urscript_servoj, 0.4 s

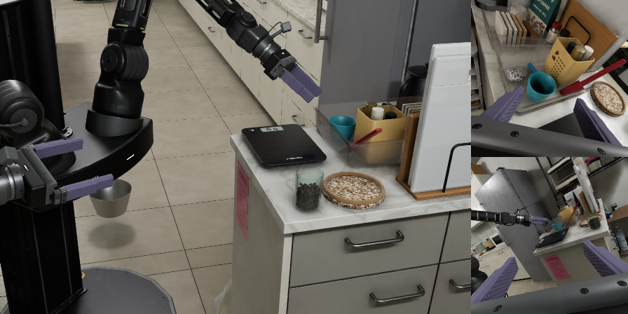R joints -64 -63 -83 109 5 75 101, 393 -314 1084, 34 94 -7, 90 -35 -26, 110. L joints -9 -5 -22 127 60 -3 109, 580 328 1054, 83 3 -56, 16 -97 19, 85. Torso joints 531. Camera 1137 -1082 1636, -43 78 -46, 87 50 2
servoj([-1.1179, -1.1012, -1.4480, 1.8957, 0.0815, 1.3050, 1.7693]) # right
rq_move(0) # right
servoj([-0.1651, -0.0854, -0.3883, 2.2226, 1.0389, -0.0535, 1.9088]) # left
rq_move(58) # left
set_torso([0.531])

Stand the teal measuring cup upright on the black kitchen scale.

servoj([-1.1185, -1.1019, -1.4493, 1.8955, 0.0808, 1.3052, 1.7685]) # right
servoj([0.1094, -0.0470, -0.0812, 2.1918, 1.3841, -0.1566, 1.6236]) # left
